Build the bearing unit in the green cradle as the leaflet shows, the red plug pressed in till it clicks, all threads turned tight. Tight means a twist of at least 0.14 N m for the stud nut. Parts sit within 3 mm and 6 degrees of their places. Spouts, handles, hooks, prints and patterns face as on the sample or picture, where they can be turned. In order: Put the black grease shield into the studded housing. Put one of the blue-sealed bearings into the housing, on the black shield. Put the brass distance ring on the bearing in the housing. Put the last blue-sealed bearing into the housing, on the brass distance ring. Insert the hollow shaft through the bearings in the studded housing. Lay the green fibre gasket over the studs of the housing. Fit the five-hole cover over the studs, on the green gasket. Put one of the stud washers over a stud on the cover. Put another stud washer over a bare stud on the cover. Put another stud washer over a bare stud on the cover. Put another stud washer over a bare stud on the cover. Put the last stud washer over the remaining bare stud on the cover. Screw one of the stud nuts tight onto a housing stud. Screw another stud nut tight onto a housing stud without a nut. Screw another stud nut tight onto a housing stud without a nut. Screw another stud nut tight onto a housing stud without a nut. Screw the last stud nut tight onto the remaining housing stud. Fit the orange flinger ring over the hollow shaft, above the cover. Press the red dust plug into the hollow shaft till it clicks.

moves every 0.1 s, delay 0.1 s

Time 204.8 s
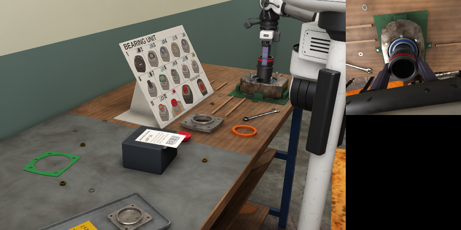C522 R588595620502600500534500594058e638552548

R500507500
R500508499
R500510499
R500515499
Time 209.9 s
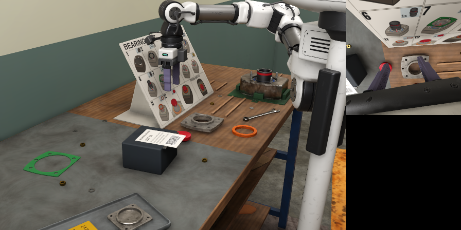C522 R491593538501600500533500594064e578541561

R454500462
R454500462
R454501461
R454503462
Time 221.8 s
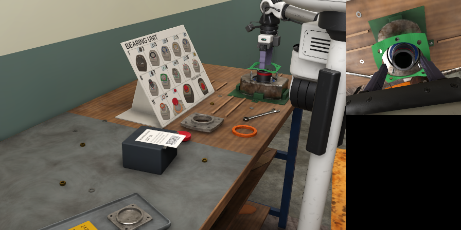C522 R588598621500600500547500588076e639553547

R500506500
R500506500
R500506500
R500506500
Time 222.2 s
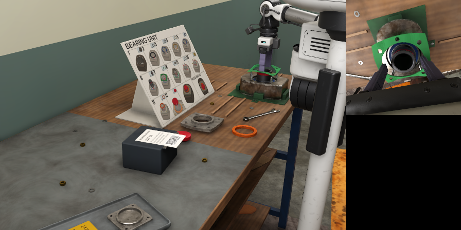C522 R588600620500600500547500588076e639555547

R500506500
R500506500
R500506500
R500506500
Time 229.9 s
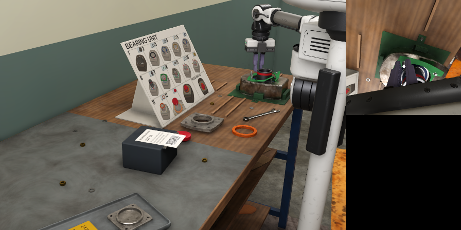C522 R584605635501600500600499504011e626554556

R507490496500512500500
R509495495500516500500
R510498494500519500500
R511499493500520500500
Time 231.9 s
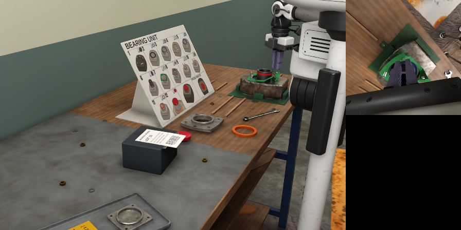C522 R601600625501600500550500414011e641549544

R500500500
R500501501
R501502501
R502504501
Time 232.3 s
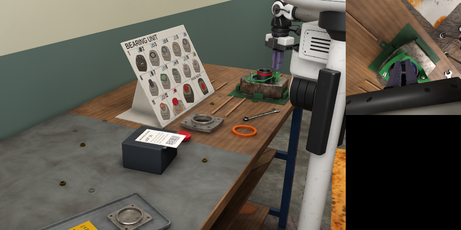C522 R601601625501600500550500414011e641549544

R502504501
R502504501
R502504501
R502504501
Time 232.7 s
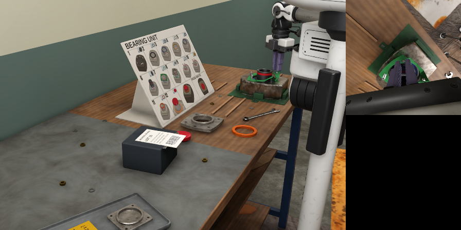C522 R601602625501600500550500414011e641549544

R502504501
R501504501
R501504501
R500504501
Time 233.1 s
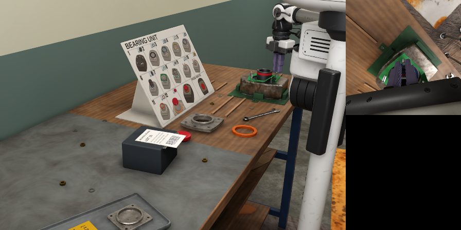C522 R602604625501600500550500414011e642550544

R500504500
R500505500
R500505500
R500505500
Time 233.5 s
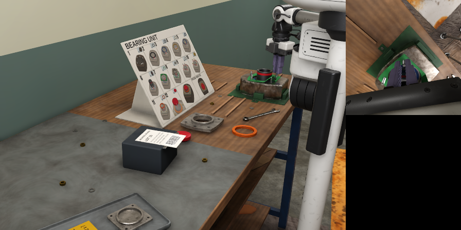C522 R602605625501600500550500414011e642551544

R500504500
R500504500
R500505500
R500504500
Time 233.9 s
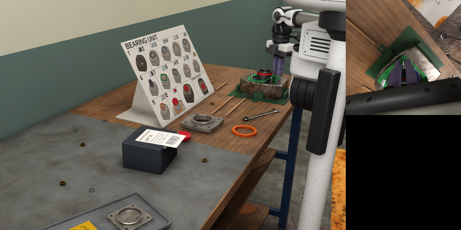C522 R602607626501600500550500414011e642552545

hold
hold
R500493500
R500486500
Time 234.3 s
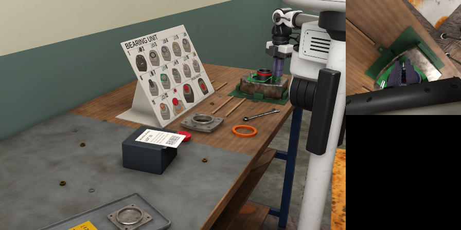C522 R602608625501600500550500414011e642552545

R499481499501502500500
R498483497500504500500
R496488494500509500500
R494493491500513500500
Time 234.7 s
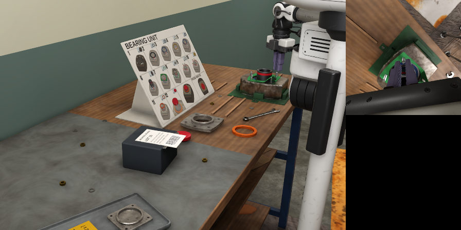C522 R601601624501600501545500411011e642548544

R493498489500517500500
R493499488500518501500
R493501488500519501500
R493500488500519500500
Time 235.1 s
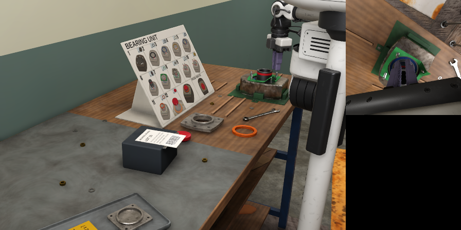C522 R599600620500600501522501403011e643546541

R493501488499519500500
R493500488500519500500
R492501487500519500500
R492500487500519500500
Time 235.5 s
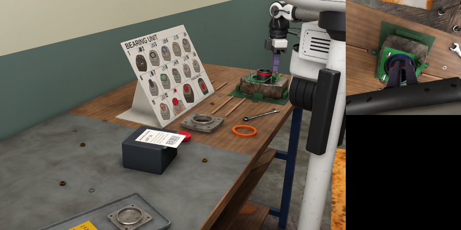C522 R596600616501600501499501400011e644544539

R492501488500519501500
R493500488500519501500
R493500488499519500500e502496496
R493500489499517500500
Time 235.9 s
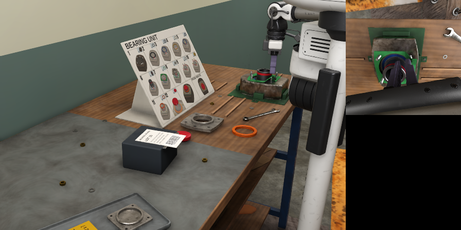C522 R593601611500600501473501404011e645541537

R494501492500513500500
R496500494500509500500
hold
hold
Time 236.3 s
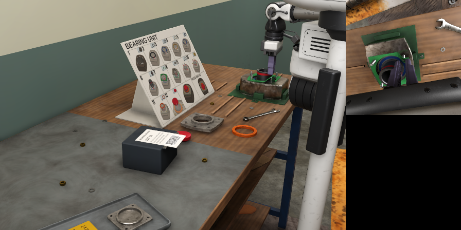C522 R591601608501600501457501410011e646540536

hold
hold
R501502499
R502503499
R503504499
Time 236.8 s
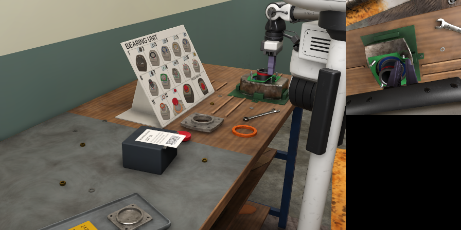C522 R591601607501600500457501410011e646540536

R503504499
R503504499
R503504499
R500500500
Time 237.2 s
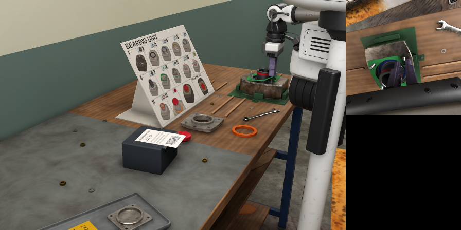C522 R592602607501600501457501410011e647540535

hold
R498499501
hold
hold
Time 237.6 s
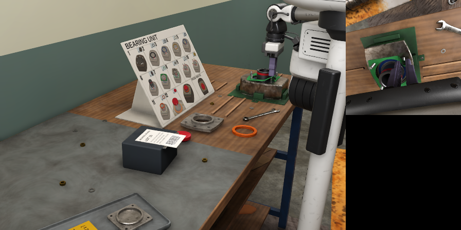C522 R592602607501600500457501410011e647540535

hold
hold
R501501500
R502501499
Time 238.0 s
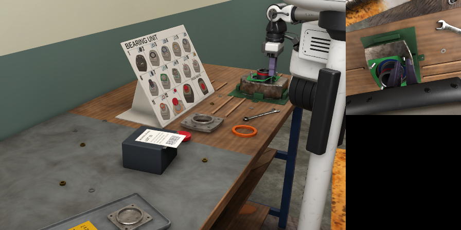C522 R592602607501600500457501410011e647540535

R503502499
R503502499
R503502499
R502503499
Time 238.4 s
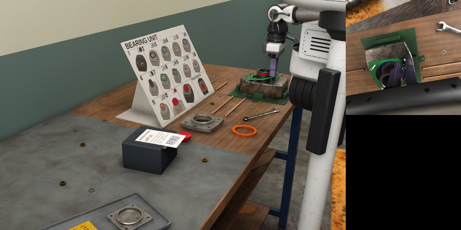C522 R593602606501600500457501410011e647540534

R501503500
R501503500
R501504500
R501505500
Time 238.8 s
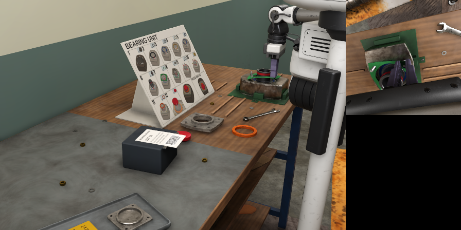C522 R593603606501600500457501410011e648540534

R500500500
hold
hold
hold
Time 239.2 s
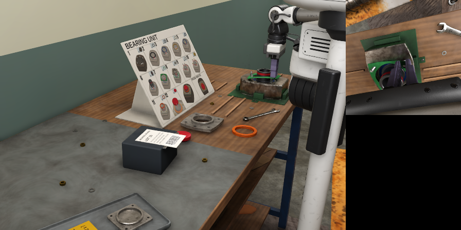C522 R593603606501600500457501410011e648540534

hold
hold
R501500500
hold
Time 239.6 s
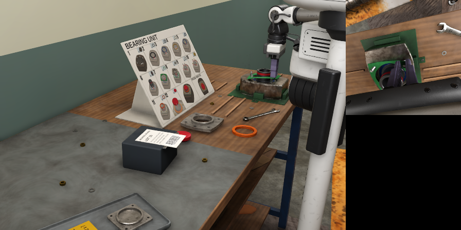C522 R593603606501600500457501410011e648540534

R502501500
hold
R501501500
hold
R501501500
R500502500
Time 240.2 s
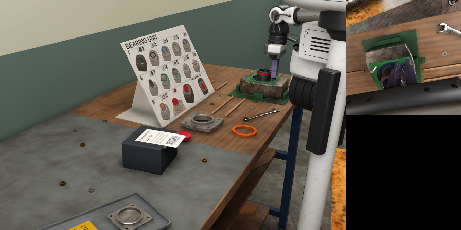C522 R594603606501600500457501410011e648541534

R500502500
R500503500
R500504500
R500506500
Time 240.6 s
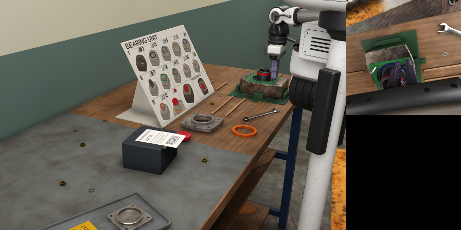C522 R594604606501600500457501410011e648541534

R499506500
R499506500
R499505500
R500505500
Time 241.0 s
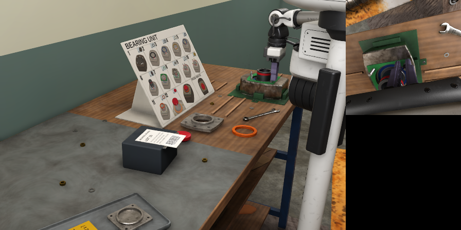C522 R594607606501600500457501410011e648542534

R500505500
hold
hold
hold
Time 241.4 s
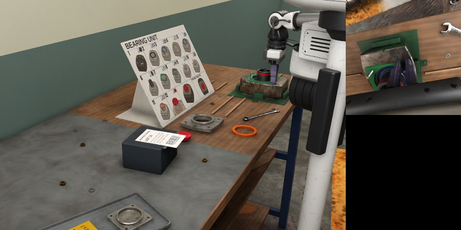C522 R594608606501600500457501410011e648543535

R500491500
R499482500
R498473498500499500500
R494470495500497500540e499494498
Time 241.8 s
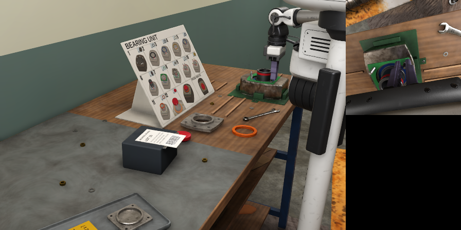C522 R594604606501600500457501410011e648541534

R487475489500492500540e500497498
R479483482500486500540e500497498
R472492475500482500540e499496499
R468497471500480500540
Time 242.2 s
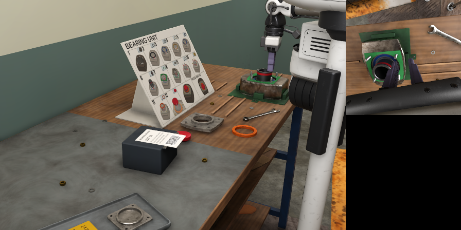C522 R588595601501600501469501405031e648539533

R466500470499479500540
R466501470499479500540
R465501470499479500500
R465501469500479500500
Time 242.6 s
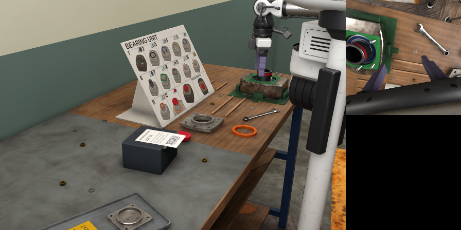C522 R574595589501600501498501400088e646538534

R466502470500479500500
R467503470499479500500e490504512
R467505471499479500500
R467506471499479501500
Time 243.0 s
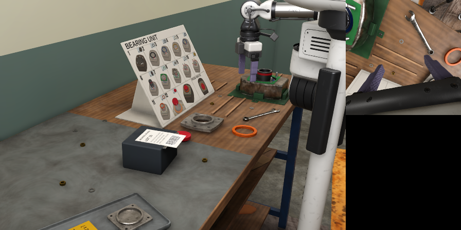C522 R560595577501600500527500404092e643537538

R467508471500480501500
R468510472500480500500
R468511472500479500500
R468513473499479500500
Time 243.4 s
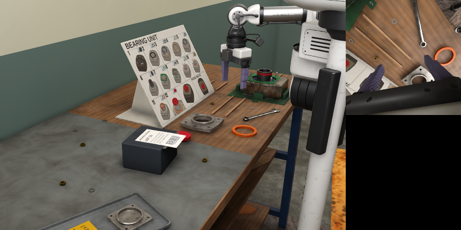C522 R546599564501600501556500417092e634539546

R469514473499479500500e476509520
R470516473500479500500e474510520
R470518473500479501500
R470519474500480501500
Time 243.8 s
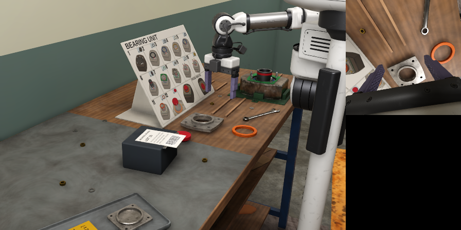C522 R535605554500600501576500435092e626542552

R471520475500480500500
R473520476500481500500
R479517482499485500500
R486511488499490501500
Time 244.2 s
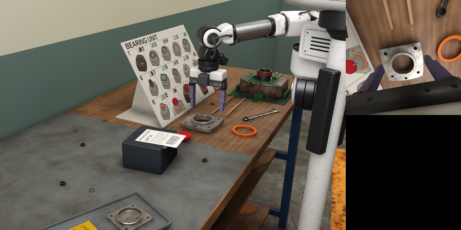C522 R523613544500600500591500458092e613545558

R494505495500495501500
R498502498
hold
R500500500
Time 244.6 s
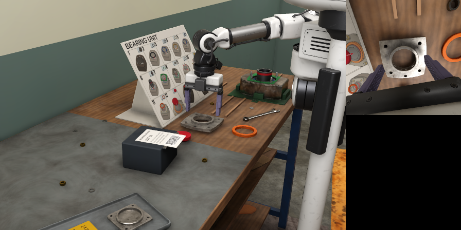C522 R521615542500600500593500464092e609547560

hold
R500503499
R500509498
R500514498
R500516499
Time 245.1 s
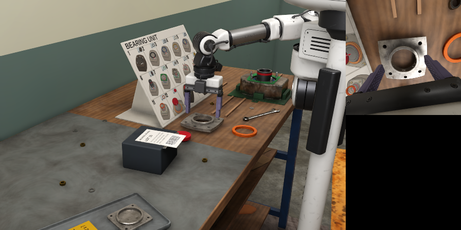C522 R521617542500600500593501463092e609547561

R500512499
R500506500
R500501500
hold
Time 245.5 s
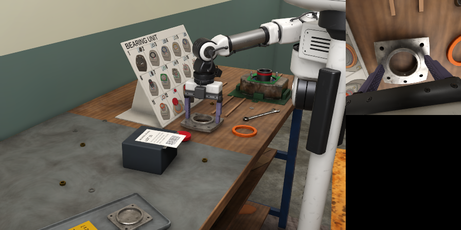C522 R521621542500600500593501464092e608549561

R500500500500500500460
R500500500500500499460
R500500500500500499460
hold
R500500500500500500460
R500500500500500500490
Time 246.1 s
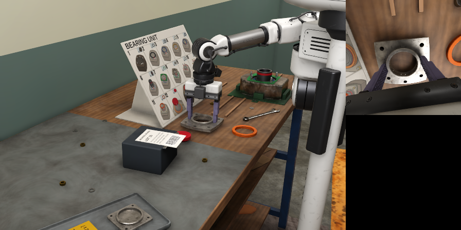C522 R521621542500600500593500464075e608549561

R500500500500500501490
R500500500500500500490
hold
hold
hold
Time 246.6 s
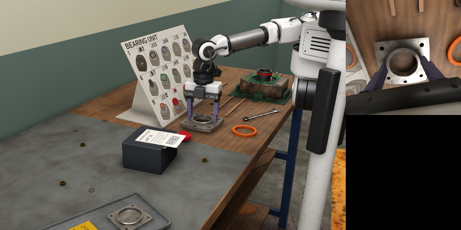C522 R521621542500600500593500464075e608549561

hold
R500498500
R500495500
R500489500
R501483502500501501500
R506478507500504501500
R512473514500508500500e518492492
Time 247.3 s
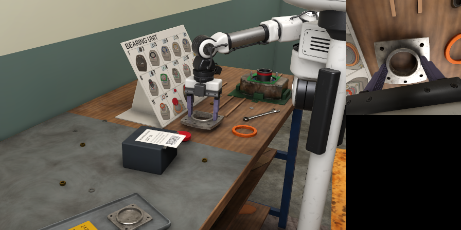C522 R521618542500600500593500463075e608547561

R519472523500514500500
R525474529500518500500
R529476533500520500500
R530475534500520500500
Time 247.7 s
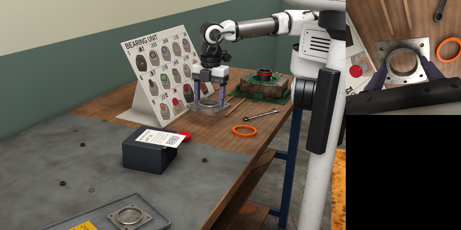C522 R528609550500600500585500448075e618544556

R529475535500520500500
R529477535501520500500
R529479535501520500500e521498486
R530481535500520500500e519512493
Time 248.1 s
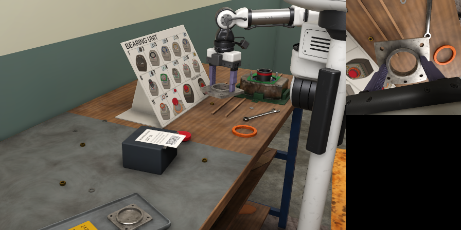C522 R540600564500600500567500426075e629540549

R531483536500520500500e517513494
R531486537500521500500
R531488537500521500500
R532489536500520500500
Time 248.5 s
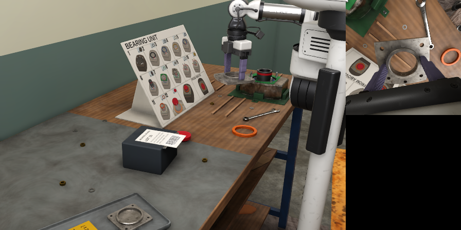C522 R552593579500600500544500410075e636543546

R532492537500520500500
R532493538500520500500
R532495538500520500500
R533496538501520500500e502503500
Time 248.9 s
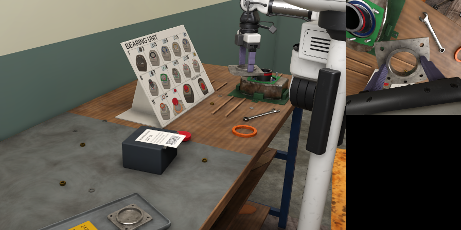C522 R565591594500600499517499401075e639542543

R533498538501520500500e500504502
R533498538500521500500
R531500537500520500500
R529502534500519500500
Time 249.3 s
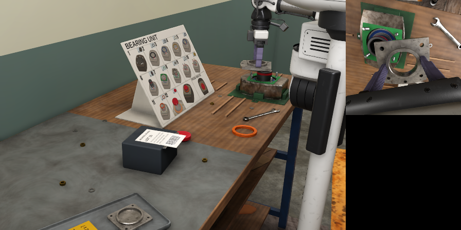C522 R578591609500600499488499401075e639543543

R522505526501514500500
R514505517501509500500
R506502508500504499500
R501499502500502500500
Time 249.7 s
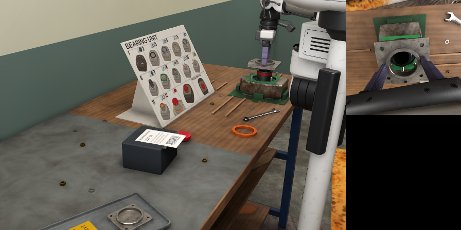C522 R588593620500600500468500405075e638545545

hold
hold
hold
hold
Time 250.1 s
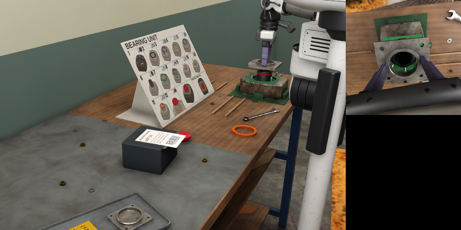C522 R588594621500600500466499406075e637545546

hold
R500500500
R500502500500500499500
R500504499
R499504499
R500504499
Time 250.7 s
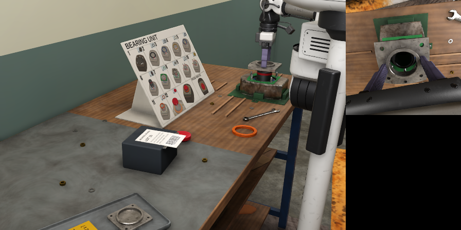C522 R588596621501600499466500406075e637545546

R500504500
R500503500
R500503500
R500503500
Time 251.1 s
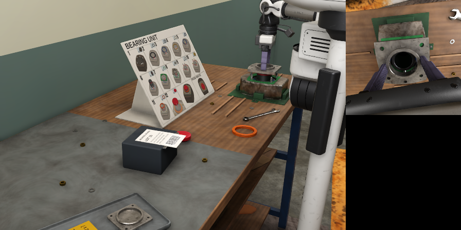C522 R588598621501600499466500406075e638546546

R501504500
R501504499
R500503499
R500503500
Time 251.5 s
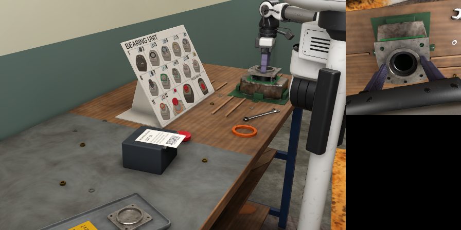C522 R588601621501600499466500406075e638548546

R500503500
R500504500
R500504499
R500504499
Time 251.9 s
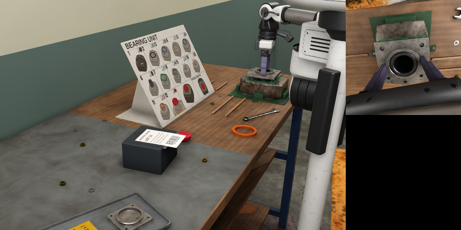C522 R588603621501600500466500406075e639549546

R500504500
R500503500
R500503500
R500502499
